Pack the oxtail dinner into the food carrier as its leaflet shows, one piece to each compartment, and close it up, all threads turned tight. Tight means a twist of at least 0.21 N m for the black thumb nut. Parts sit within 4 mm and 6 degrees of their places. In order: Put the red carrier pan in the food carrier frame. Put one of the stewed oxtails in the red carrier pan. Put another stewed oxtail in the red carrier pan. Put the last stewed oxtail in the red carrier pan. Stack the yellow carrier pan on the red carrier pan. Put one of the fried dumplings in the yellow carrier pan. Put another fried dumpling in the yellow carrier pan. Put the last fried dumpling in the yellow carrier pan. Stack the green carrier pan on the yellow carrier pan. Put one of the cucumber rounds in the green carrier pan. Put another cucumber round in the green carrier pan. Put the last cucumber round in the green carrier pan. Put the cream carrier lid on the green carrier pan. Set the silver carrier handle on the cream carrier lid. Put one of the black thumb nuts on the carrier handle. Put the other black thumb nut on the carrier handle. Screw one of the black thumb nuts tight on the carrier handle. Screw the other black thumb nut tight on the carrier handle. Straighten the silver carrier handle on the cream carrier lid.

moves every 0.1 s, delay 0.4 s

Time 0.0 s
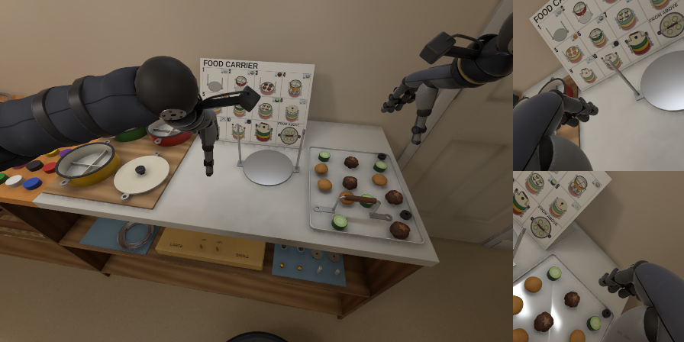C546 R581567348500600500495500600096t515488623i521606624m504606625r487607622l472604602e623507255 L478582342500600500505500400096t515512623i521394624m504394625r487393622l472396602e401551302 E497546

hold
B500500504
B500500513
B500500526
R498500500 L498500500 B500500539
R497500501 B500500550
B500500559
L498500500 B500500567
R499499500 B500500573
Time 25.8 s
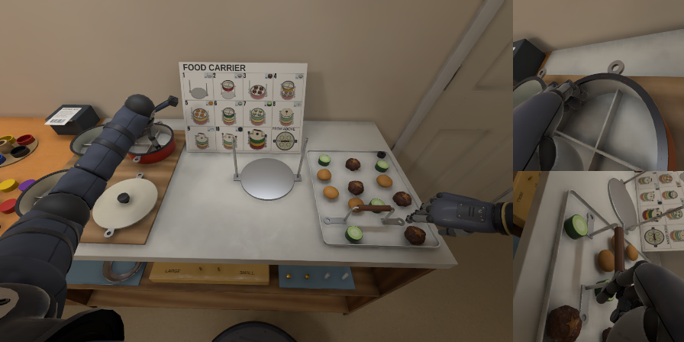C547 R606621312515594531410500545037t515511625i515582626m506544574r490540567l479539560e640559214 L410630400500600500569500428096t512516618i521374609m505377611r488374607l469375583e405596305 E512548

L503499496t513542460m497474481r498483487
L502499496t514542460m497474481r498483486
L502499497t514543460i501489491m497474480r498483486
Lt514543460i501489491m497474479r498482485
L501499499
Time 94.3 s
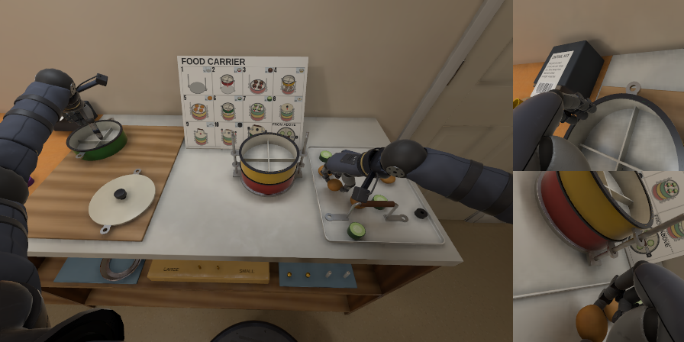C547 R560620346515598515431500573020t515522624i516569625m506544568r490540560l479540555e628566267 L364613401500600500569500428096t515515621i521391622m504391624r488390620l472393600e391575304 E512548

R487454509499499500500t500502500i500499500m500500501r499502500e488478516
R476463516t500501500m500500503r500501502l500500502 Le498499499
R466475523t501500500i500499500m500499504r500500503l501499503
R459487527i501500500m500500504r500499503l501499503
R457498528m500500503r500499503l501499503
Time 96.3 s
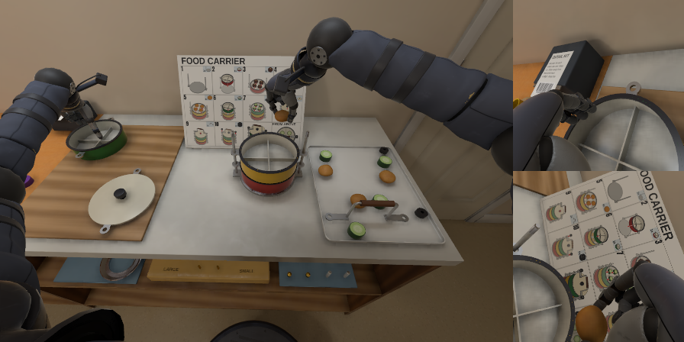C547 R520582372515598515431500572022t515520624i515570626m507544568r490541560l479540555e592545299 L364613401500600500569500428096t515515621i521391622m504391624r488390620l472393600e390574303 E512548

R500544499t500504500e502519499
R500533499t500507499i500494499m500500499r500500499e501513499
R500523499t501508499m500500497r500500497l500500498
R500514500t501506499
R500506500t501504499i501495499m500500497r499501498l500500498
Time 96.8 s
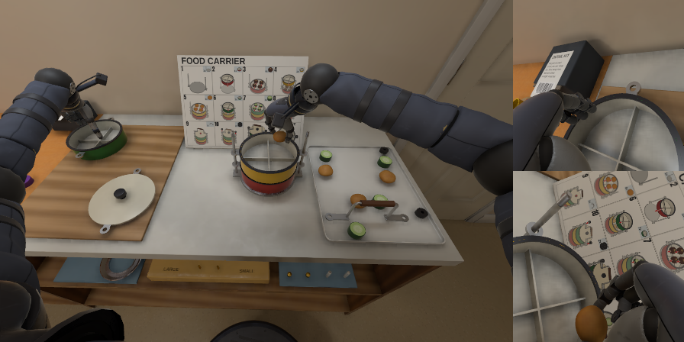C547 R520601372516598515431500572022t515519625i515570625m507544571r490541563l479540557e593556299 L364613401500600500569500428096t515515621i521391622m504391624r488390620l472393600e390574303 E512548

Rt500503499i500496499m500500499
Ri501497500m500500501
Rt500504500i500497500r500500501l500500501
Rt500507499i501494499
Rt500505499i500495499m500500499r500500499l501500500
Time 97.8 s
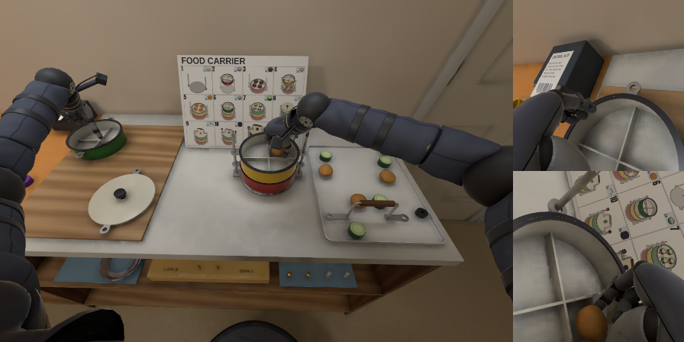C547 R520613372515598515431500572021t515521624i515570625m507544569r490541561l479540556e593561299 L364613401500600500569500428096t515515621i521391622m504391624r488390620l472393600e390574303 E512548

Rt500497500i500505500m500500503r500500502l501500502
Ri500504500m500500505r500500503
Rl500500503
Rt501500500m500500503r500500502l500500502
R500498500r500500502l500500502
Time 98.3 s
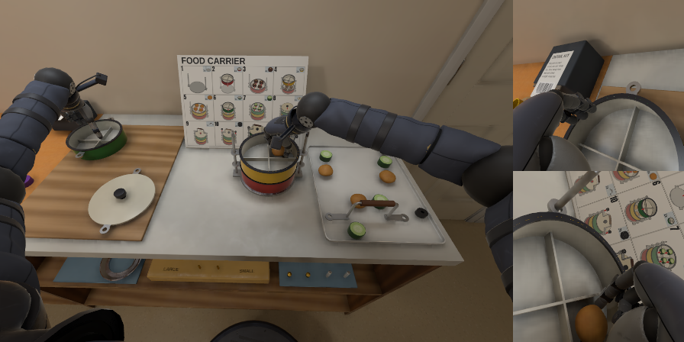C547 R520613372515598515431500572027t514516624i515574626m507544568r490541560l478540555e593561299 L364613401500600500569500428096t515515621i521391622m504391624r488390620l472393600e390574303 E512548

R500489500500504500500
R500477500500509500500r500500501
R499465500500513500500r500499501l501499501
R501457500500516500500
R506455499500517500500
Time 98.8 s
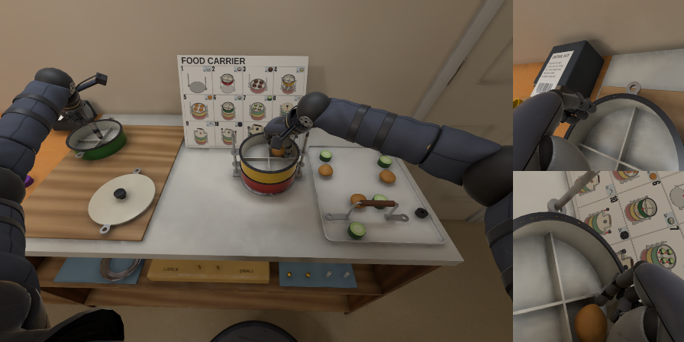C547 R520612372515598515431500572030t515516624i515578626m507543573r490541564l478540558e593561299 L364613401500600500569500428096t515515621i521391622m504391624r488390620l472393600e390574303 E512548

R512458497500517500500e500472498
R523465495500518500500
R533474493500518499500
R540485492500517499500m499500501
R544494491499517500500
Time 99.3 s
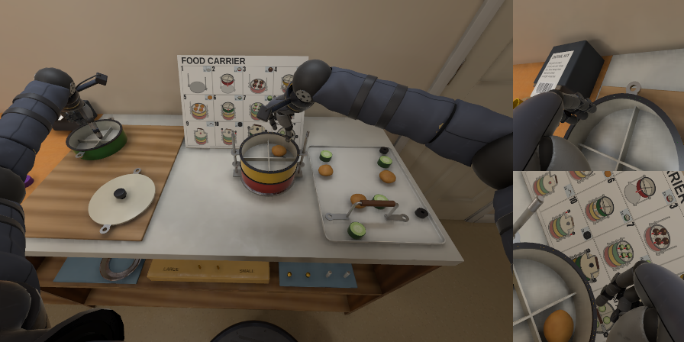C547 R522594372518598511451500587030t515515624i515578626m507543574r490540566l479539560e591551300 L364613401500600500569500428096t515515621i521391622m504391624r488390620l472393600e390574303 E512548

R545501491499517500500e524497486
R543508491500517500500e523500486
R538519492500514499500e520507488
R531531493499509499500e517514490
R520541496499504500500e514519492
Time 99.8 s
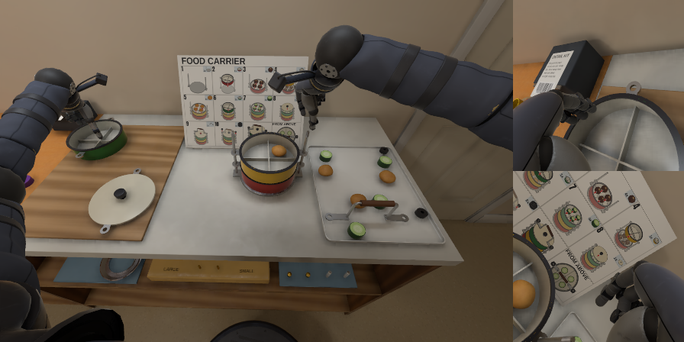C547 R539582368521598504481500598030t515515624i515578626m506543574r490540566l479539560e599543295 L364613401500600500569500428096t515515621i521391622m504391624r488390620l472393600e390574303 E512548

R510548498500501500500e508522496
R504549500
R501546500
R500534500
R500522499
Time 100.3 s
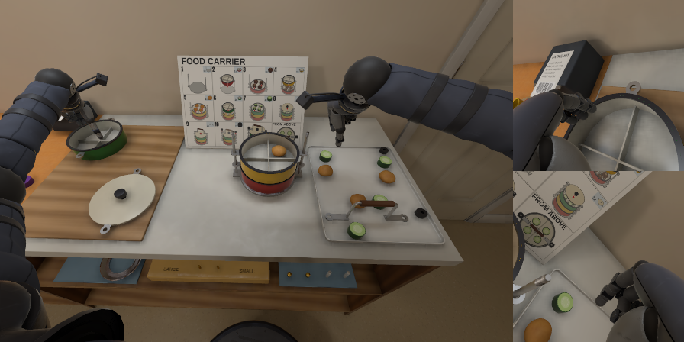C547 R557595364521598499503500600030t515515624i515578626m506543574r490540566l479539560e610548288 L364613401500600500569500428096t515515621i521391622m504391624r488390620l472393600e390574303 E512548

R500510500
hold
hold
hold
R500506499t500496500i500504500
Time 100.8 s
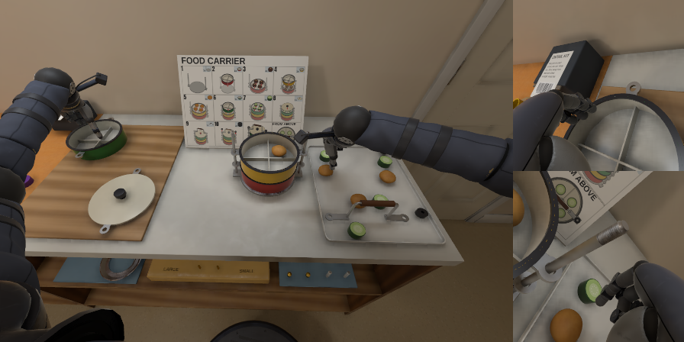C547 R559615364521598499503500600030t515515624i515578626m506543574r490540566l479539560e610559288 L364613401500600500569500428096t515515621i521391622m504391624r488390620l472393600e390574303 E512548

R500513499
R500519500
R500520500t500499500e498506501
R500517500e499505500
R500512500
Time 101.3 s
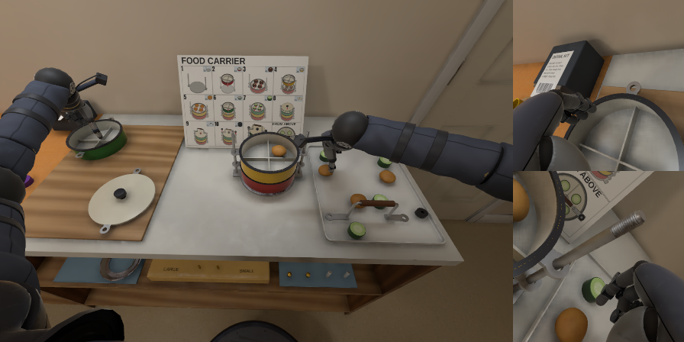C547 R558618364521598499503500600033t515514624i515580626m506543574r490540566l479539560e610560288 L364613401500600500569500428096t515515621i521391622m504391624r488390620l472393600e390574303 E512548

hold
R500502500
hold
hold
Rt500505500i500496500
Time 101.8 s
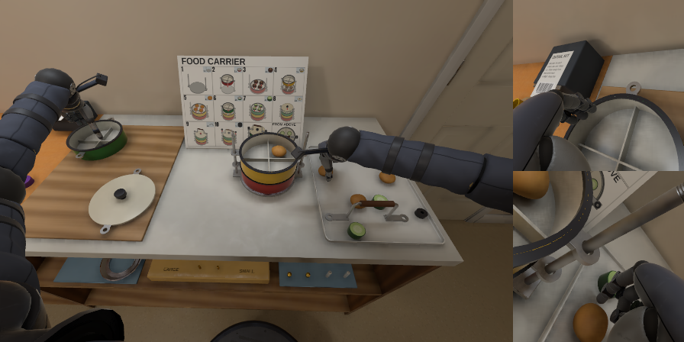C547 R558627364521598499503500600036t515512624i515582626m506543574r490540566l479539560e609564288 L364613401500600500569500428096t515515621i521391622m504391624r488390620l472393600e390574303 E512548

Rt500507500i500493500
Rt500505500i500495500m500500499l500500499
Rt500502500i500497500m501500500l500501500
Rt500503500i500495500
hold
Rt499500500i500499500
Rt500505499i500494499m500500499l500500499
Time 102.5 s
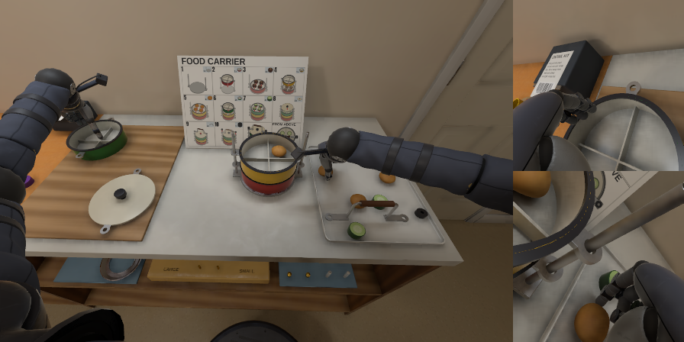C547 R558627364521598499503500600028t515517624i515577626m506543574r490540566l479539560e609564288 L364613401500600500569500428096t515515621i521391622m504391624r488390620l472393600e390574303 E512548

Rt501511499i501489498m500500497r500500497l500500498
Rt502515498i502485497l501500497
R500498499500501500500m500500497r500500497
R500487500500504500500t501515497i502484497m500500497r500500497l501501498
R500474500500507500500t501515497m500500497l500500498
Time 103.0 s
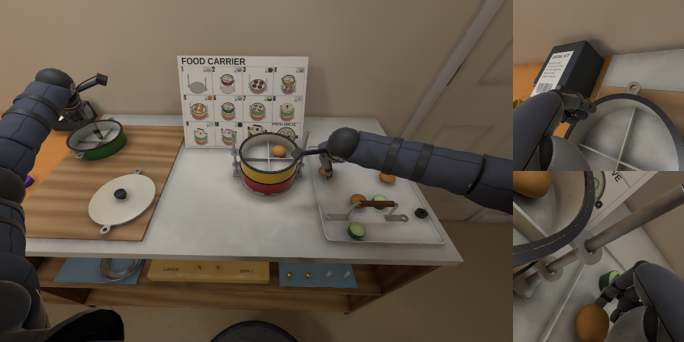C547 R558627364521598499503500600025t515518624i515574626m507543574r490540566l479540559e609564288 L364613401500600500569500428096t515515621i521391622m504391624r488390620l472393600e390574303 E512548

R499461500500511500500t501514497i501487497m500500497r500500497l500500498
R499451500500514500500t501511498i501489498m500500497l500500498e493475507
R500446501500515500500t501508499i501493499m500500497r500501497l500501498e491472507
R500446501500515500500t501505499i501495499m500500497l500501498e487471508
R495448499499515500500t501503499i500497499m500501498
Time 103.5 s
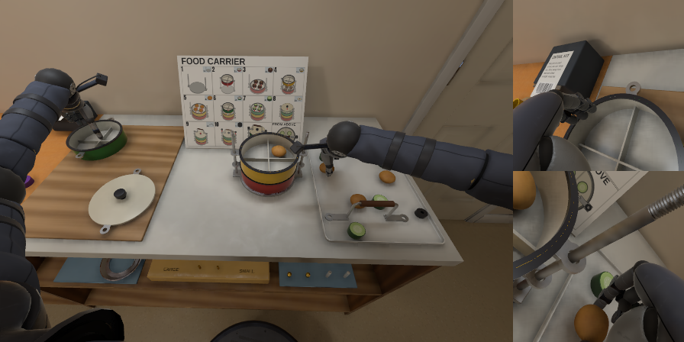C547 R558622364521598498508500600021t515521624i516570625m507543569r490540561l479540556e608562289 L364613401500600500569500428096t515515621i521391622m504391624r488390620l472393600e390574303 E512548

R488451497499515499500i500498499m500501501r500501501l501500500
R474459496500515499500t500502500m500500503r500501502l501499502
R461472493500515500500t500506499i500495499e460481517
R452486490499515500500t501510498i501490498m500500501e454477515
R450496490499515499500t501514497i501487497m500501498r499501498l500501499e449474512
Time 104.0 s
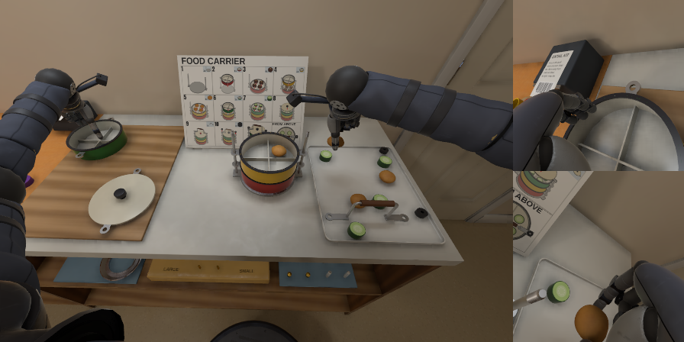C547 R558594364520598493535500594021t515521624i516570625m507544564r490541558l478541553e603548293 L364613401500600500569500428096t515515621i521391622m504391624r488390620l472393600e390574304 E512548

R450501490500514499500t501513498m500500497l500501498e448479509
R454501490500513500500m500500497r500501497e451491508
R465502492500510500500t501510498i502489498m500501498l500501498e463500505
R478501495500507500500t500508499i501491499
R491500498t500505499i501494499
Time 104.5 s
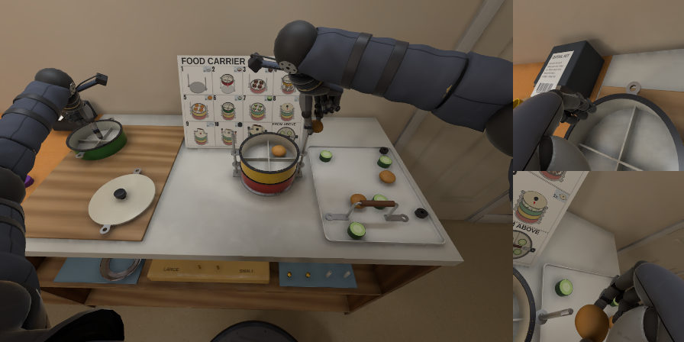C547 R537581360517598487560500580020t515522624i515570625m507544567r490542559l479540554e581536301 L364613401500600500569500428096t515515621i521391622m504391624r488390620l472393600e390574303 E512548

R498500500t500504499i501496499m500500501
Rt500503500i500498500m500499502r500499502l501499502
Rt500502500i500499500m500499503r500499503
R500502500m500499504r500499504l501498503
R500514500t500501500m500499504l500499503
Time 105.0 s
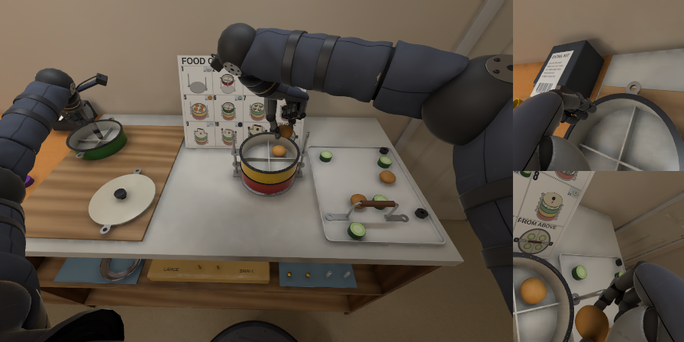C547 R521582356515598484572500569020t515522624i515569625m507545563r490543556l478542551e564534303 L364613401500600500569500428096t515515621i521391622m504391624r488390620l472393600e390574303 E512548

R501528501i500499500m500500503r500499503
R501543501m500500503l500500502
R501551500t500501500r500499502
R500548500l500499502
R500539500m499500501r500500502e500529503
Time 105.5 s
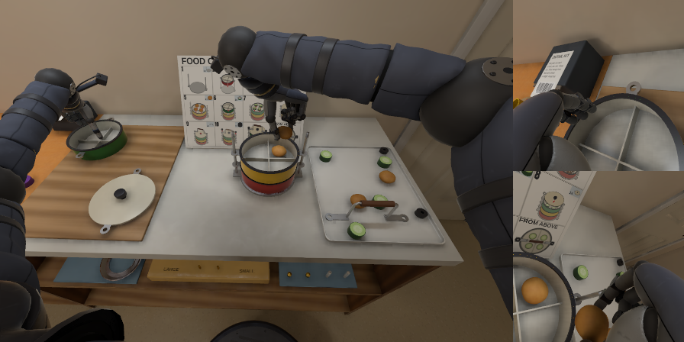C547 R520584357515598484572500570021t515521624i515571626m507544568r490541560l479540555e564535304 L364613401500600500569500428096t515515621i521391622m504391624r488390620l472393600e390574303 E512548

R500528499m499500501
R501519499
R501509500m500500501
hold
Rm500500501
